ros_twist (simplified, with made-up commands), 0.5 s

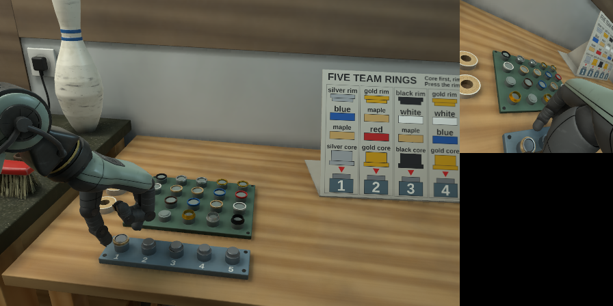R 358 -252 52, 0 0 -100, 64 -77 0, 21, tips 19 28 149, 20 84 150, 8 52 89, -13 48 79. Camera -110 -392 414, 90 -7 -42, -6 -100 4

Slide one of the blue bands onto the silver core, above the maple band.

twist: {linear: {x: 0.097, y: -0.093, z: 0.024}, angular: {x: 0.00, y: 0.00, z: 0.00}}
gripper: {position: 0.021}
thumb: {thumb_x: 0.000, thumb_y: 0.000, thumb_z: 0.000}
index: {index_x: 0.000, index_y: 0.000, index_z: 0.000}
middle: {middle_x: 0.000, middle_y: 0.000, middle_z: 0.000}
ring: {ring_x: 0.000, ring_y: 0.000, ring_z: 0.000}
